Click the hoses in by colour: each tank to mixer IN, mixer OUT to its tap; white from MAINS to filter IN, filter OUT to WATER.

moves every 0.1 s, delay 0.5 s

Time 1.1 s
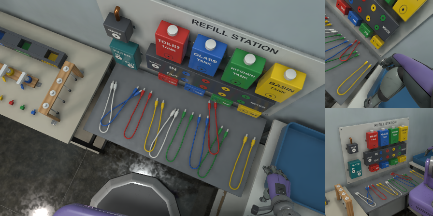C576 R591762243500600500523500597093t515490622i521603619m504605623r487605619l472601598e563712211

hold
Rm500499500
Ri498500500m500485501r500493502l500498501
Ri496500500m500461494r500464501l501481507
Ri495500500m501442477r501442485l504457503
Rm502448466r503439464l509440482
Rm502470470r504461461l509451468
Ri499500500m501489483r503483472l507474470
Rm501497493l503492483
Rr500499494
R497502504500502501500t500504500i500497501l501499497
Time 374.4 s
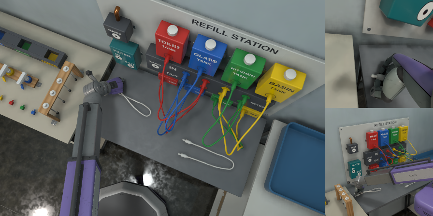C576 R435823359476596515588515544007t518529604i518566605m506536587r491532579l482532570e426762313

Rt500509495i502491494m500499498r500499497l501500499
Rt501520488i504482486m500498496r500499496l502499496
Rt503527482i506477480m500498496r500499496
Rt502526481i504480483m500498496r500499496l502499496
R501498499t502529478i505479484m500498496r500499496l501499496
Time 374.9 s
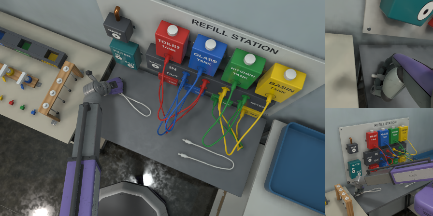C576 R435823359475596515588516544001t519532604i519560605m506536587r491532579l482532570e426762313

R501495500m500498496r500499496l501499496
R500490499500498500500t500525481i504481487m500499496r500499496l501500496
R500485497501495501500t500521484i504484489m500499496r500499496l501500496
R498482492501490502500t499516488i503487492m500499496r500499496l501500496
R497483486501484502500t499514489i502489493m500499496r500499496
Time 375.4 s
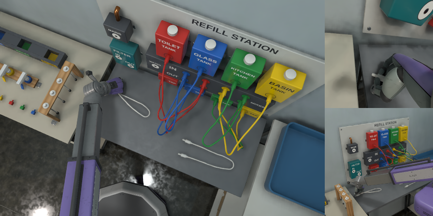C576 R435823359475596515588516544000t520534605i520556601m507534582r492530574l483531565e426762313

R494486481502477503500m500499496r500499496l500500498
R493491477503472503500m500500496r500500496l500501499
R493497475504470503500t500515488i500487492r500500496
R493502474504471503500t501518486i500485490m500501498l500501500
R495506477504475503500t501520483i501483487m500501498
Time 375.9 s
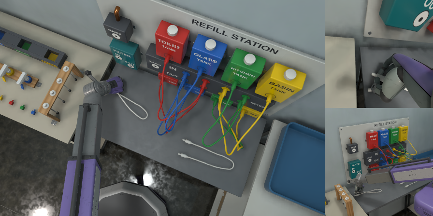C576 R434818358473595513583517552000t520535606i519557603m507532576r492529569l484530559e429756308

R496509481504481503500t502523481i504480485r500501498
R498513486503487502500t502525478i505478482r500501498
R499514491502492501500i505479483
R500512495t502521482i504482487m500500499r500500497l500500499
R500509497t501517486i503486491m500499498r500499497l500500498
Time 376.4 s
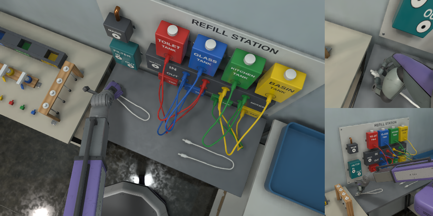C576 R430816346464593503549516586000t519536605i519558604m507532571r492528565l483531556e438756294

R500504498t500514488i502489493m500499499l500500499
Rt500515488i503488493r500500499l501500501
R501501499t500517485i502485490m500501501
Rt501520483i503482488l501500502
Rt502522481i505481486
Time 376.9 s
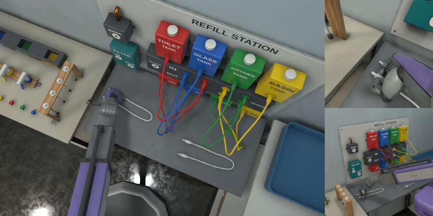C576 R429822341462593501534513593000t520536606i519558604m507532569r492529564l483531556e441762290

Rt501520486i503484489r499500500
Rt500507496i501494497r500500499l500500501
Rt500499500i500501500m500500499r500500499l500500499
Rr500500499
Rt500499499i500501500
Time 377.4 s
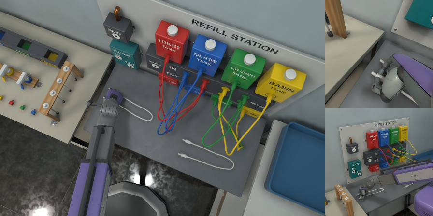C576 R429822341462593501534513593000t520536605i519558604m507532569r492528563l483531555e441762290

Rt500499500i500501501
Rt500496501i500503501m500500501r500500501l500500501
Rt498493499i499507501m500500503r500500503l500499504
Rt497492500i498509501m500502509r499501509l500500507
Rt498497499i499505501m500503510r499501507l500501510
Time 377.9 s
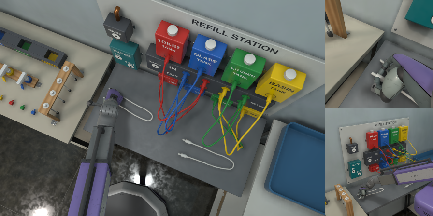C576 R429823341462593501534513593000t520535605i519559604m507532569r492528563l483531555e441762290

Rm500502509l500501506
R500495499t500502499i500499500m499502505r500501503l500501508
R501490500m500501503r500501503l500501506
R503482503502498501500m500501503r500501503
R507478506505495502500m500501503r500501503
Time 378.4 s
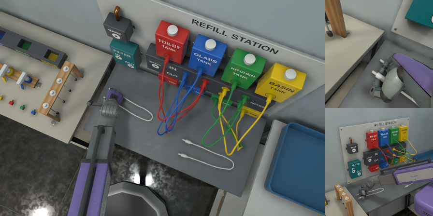C576 R429823341462593501534513593007t518527605i518567605m507533575r492529569l483530560e441762290

R512481510507493506500r500501503l500501502
R517488514508492510500m500501503l500501502
R517496515507492512500
R513503512505494511500
R507507506503496508500
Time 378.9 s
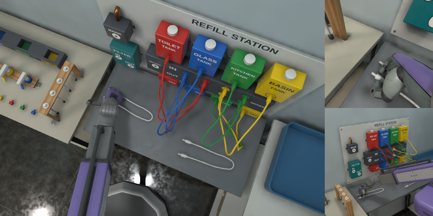C576 R429818342462592502532512594007t518529604i518567605m507535583r492531576l482532568e443758290

R503507502m499500501
R501504500
R500501499
hold
hold
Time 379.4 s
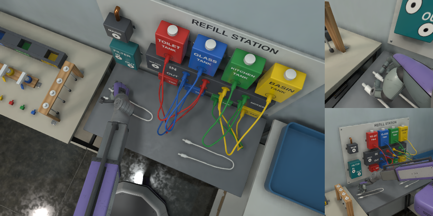C576 R435815348447585505519506598007t518529604i518566605m507536586r492531578l482533570e457763295

hold
R501503502499500499500
R501507505497499498500
R500512506497499497500
R500515505497499497500
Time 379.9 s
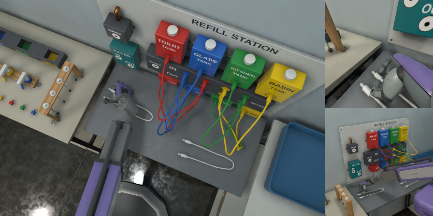C576 R436817348445584506518505598007t518529604i518566605m506536587r492531578l482533570e457764295

R500513502
R500508500
R500503499
hold
hold
Rt500503500i500498501
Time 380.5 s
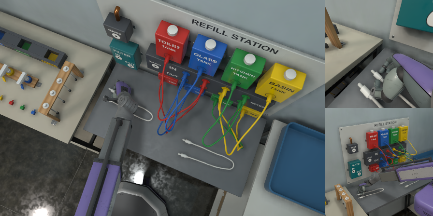C576 R436823351449586501517509598007t518529604i518566605m506536587r492531578l482533570e456768300

Rt500505500i500496500
hold
Rt500503500i500496500
Rt500502498i500497499r500500499
Rt502513493i503487493m501499497r500499496l501499498
Rt503522485i505479484m501498496l501499496
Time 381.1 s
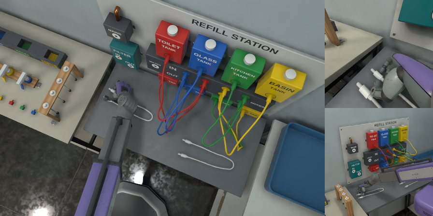C576 R436823351449586501517509598004t518531604i518564604m506536587r492531578l482533570e456768300

Rt504524484i505478482m500498496r500499496l502499496
R500499499t504526483i504477481m500498496r500499496l502499496
R500496499500500500500m500498496r500499496l502500496
R501489499500501500500t503524484i505479484m500499496r500499496l501499496
R502481499499504500500t503520487i504481487m500499496r500499496l501499496
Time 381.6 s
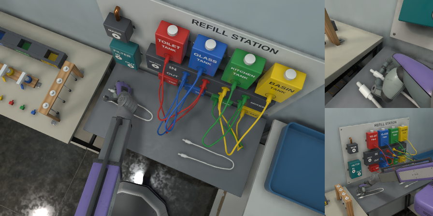C576 R436824351449586501517509598000t518535602i521559603m507535584r492531576l482532568e456768300

R503475498498509500500t502515490i503484490m500499496r500499496l500499496
R503471498498515500500t502511493i502488492m500499496r500499496l500500496
R504470499498520500500t503514491i503485490m500499496r500499496
R504469499497523500500t503517489i501483487m500499496r500500496
R505470499497525500500t505519486i499481485m500500496r500500496l500501499
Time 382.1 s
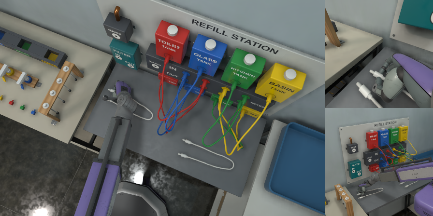C576 R436820350449586502519509598000t517537604i519559603m507533578r492530571l484530562e456765299

R505470500497526500500t505522484i503479483
R507469500497527500500t506524482i505477481m500501498r500500497
R511468500496529500500t506525480i505477480m500501498
R517466499497530500500
R521464498497532500500
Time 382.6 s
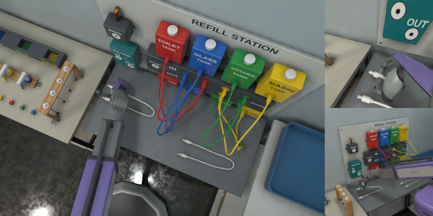C576 R438806351452587514551514585000t516537604i520559603m507532572r492529566l483531557e448751294

R524462498497533499500
R527462498496533499500
R531463496496533499500
R537464494496533500500
R541465492496532500500
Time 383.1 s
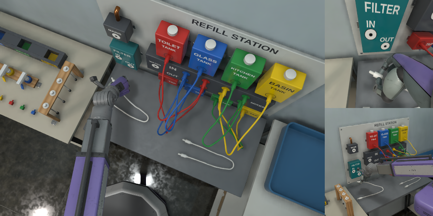C576 R445789351463588531585518550000t516537604i519558603m507533570r492529564l483531556e440736294

R544468492496530500500
R544471492497526500500
R542475493497521500500
R537481495497515500500
R530486499498509499500
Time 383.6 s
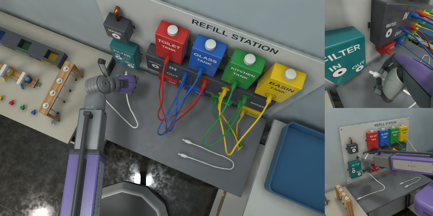C576 R462771349485590541598519495000t516537604i519558603m507533570r492529564l483531556e441719302

R522492501499504499500
R513496503500502500500t505522482i504480485r500500498l501500500
R507498502t505518486i503484489m500499498r500500497l500500498
Rt504514490i502488493
Rt504512492i502489494m500500499
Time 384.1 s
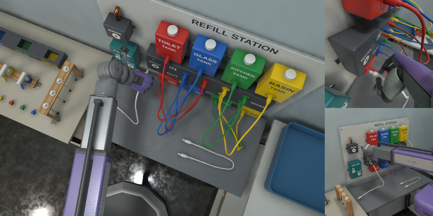C576 R481760347498592540591517463000t516537604i519558603m507533570r492529564l483531556e452709309

Rr499500500l501500501
Ri500488492m500501501l501500502
hold
hold
hold
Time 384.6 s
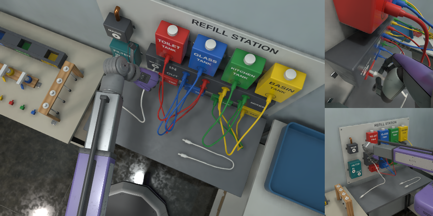C576 R485759348499592540591517462000t518537604i521559604m507532568r492528562l483531555e455709310

hold
hold
hold
hold
hold
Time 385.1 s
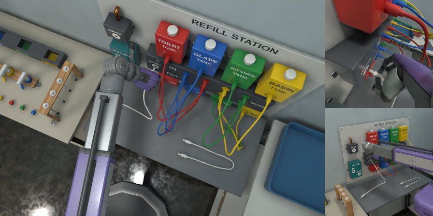C576 R485759348499592540591517462000t519536604i521559604m507532570r492528563l483531556e455709310

hold
hold
hold
hold
hold
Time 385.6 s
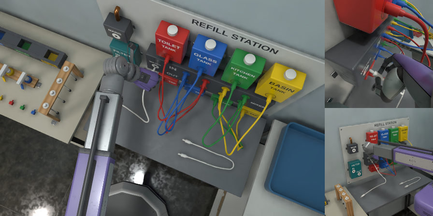C576 R485759348499592540591517462000t519536604i521559604m507532570r492528563l483531556e455709310

hold
hold
R501499500497498501500
R501499501494496502500
R502498502490494504500
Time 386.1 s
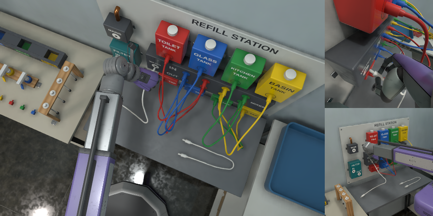C576 R485759348499592540591517462000t519536604i521559604m507532570r492528563l483531556e455709310

R503498502488494505500
R503498503490495504500
R503499503494496502500
R503499504
R504499506
R504499506
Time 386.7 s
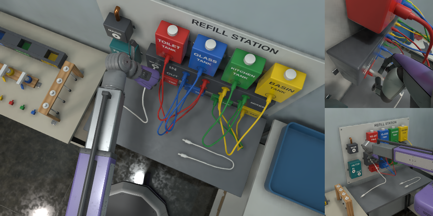C576 R485759349493596528592517466000t519536604i521559604m507532570r492528563l483531556e458707315

R504499506t503514490i501488492
R503500506500500500500t504516488i502485490
R503500506t504519486i503483488
Rt504521484i504481486
Rt505524481i505480484
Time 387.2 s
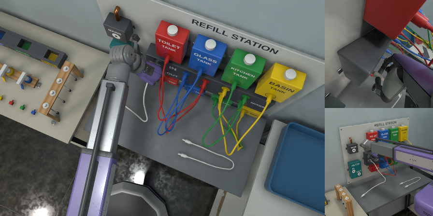C576 R486759351490597523593517468000t518536604i520559603m507532570r492528563l483531556e460706320

Rt505526479i505478482
hold
hold
hold
hold
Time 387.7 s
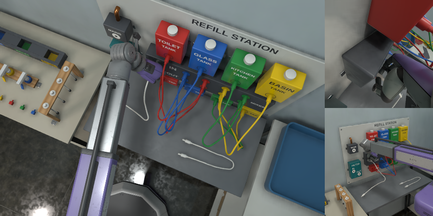C576 R487759352490597523593517468000t518536604i519558603m507532570r492528563l483531556e461706321

Rt505523483i504482487l500500501
Rt502509495i501492496
Rt500499500i500501500r501500500l501500500
Rr501500500l501500500
Rt501499500r500500499
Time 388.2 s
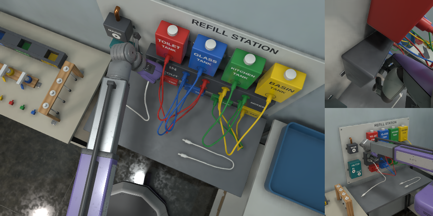C576 R487759352490597523593517468000t517537604i519558603m507532570r492528563l483531556e461706321

Rt500499500i500500499r499500500
Rt501496501i500502500
Rt500494501i499505501m500500503r500500503l500500502
Rt501494500i499506502m500499507r500500503l500500505
Rt500498499i499503502m500502512r500501508l500500510
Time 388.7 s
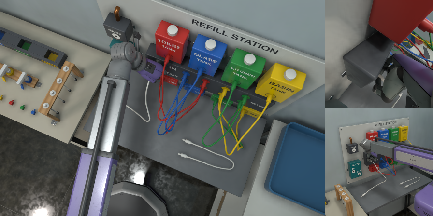C576 R487759353490597523593517468000t517536605i519560603m507532570r493528564l483531556e461706322

Rm500503512l500500506
R500499498502501499500m500503509l500501509
R500500498504502499500m500502506r499501503
R500500498508504497500r499501503
R500500497511505496500m499501502r499501503
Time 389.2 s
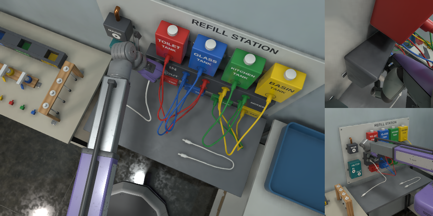C576 R487759353490597523593517468005t517529605i518566605m507532576r492528568l483531560e461706322

R499500496513506495500r500501502l500501502
R499500496513506495500r500501502l500501502
R499500498511504496500l500501502
R499500498507503498500
R500500498504502499500
